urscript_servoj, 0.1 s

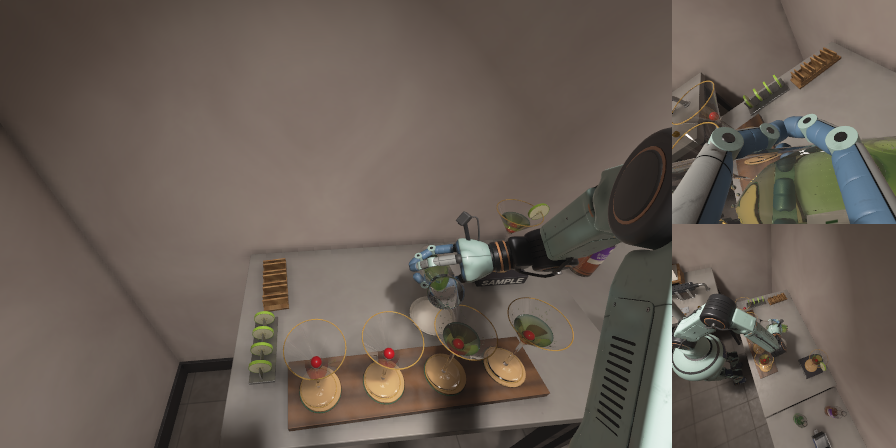R joints 28 35 107 67 81 -2, 474 -2 241, 21 90 -37, 47 -43 -77, 5, tips 0 -3 144, 7 3 145, -18 10 141. Torso joints 311. Base. Camera 54 203 751, 75 -6 -66, -8 -100 0
servoj([0.4875, 0.6146, 1.8675, 1.1736, 1.4219, -0.0290])
rq_move(247)
set_thumb([0.000, -0.003, 0.144])
set_index([0.007, 0.003, 0.145])
set_middle([-0.018, 0.010, 0.141])
set_torso([0.311])
set_base([0.000, 0.000, 0.0000])

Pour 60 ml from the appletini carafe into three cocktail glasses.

servoj([0.4112, 0.5707, 1.9485, 1.2377, 1.3577, -0.0562])
rq_move(226)
set_thumb([0.000, 0.017, 0.130])
set_index([-0.022, -0.012, 0.122])
set_middle([0.005, -0.003, 0.130])
